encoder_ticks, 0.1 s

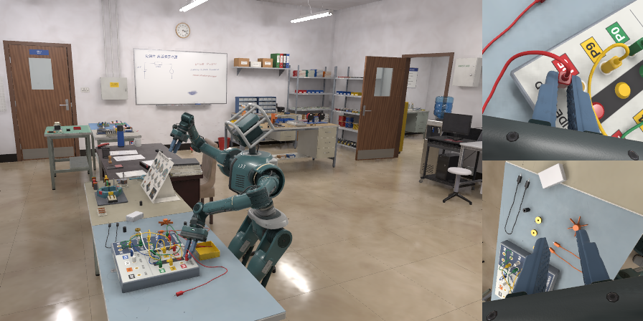R joints 114 69 -63 113 -80 113 106, 386 -328 401, 44 0 -90, -78 -50 -38, 30. L joints 100 55 -119 112 -133 80 -67, 509 349 82, 46 46 -76, 71 -70 0, 12. Torso joints 353. Base. Camera 925 1719 846, -42 -88 -23, -90 43 2
3340,2829,1337,3330,1133,3339,3249,30,3185,2674,691,3322,535,2963,1282,12,353,0,0,2048

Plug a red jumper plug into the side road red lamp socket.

3340,2829,1337,3330,1133,3339,3249,30,3178,2641,701,3291,548,2962,1283,0,353,0,0,2048
